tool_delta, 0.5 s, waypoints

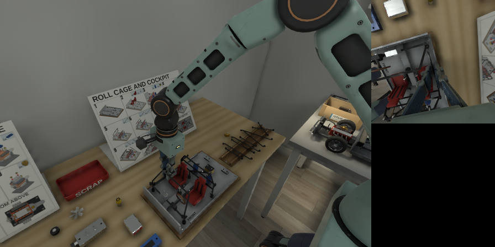R -42 537 449, -1 100 0, -70 0 71, 11. Base. Camera 596, 2 59 81, 100 -4 0

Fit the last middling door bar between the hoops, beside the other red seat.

R484496420501500523500
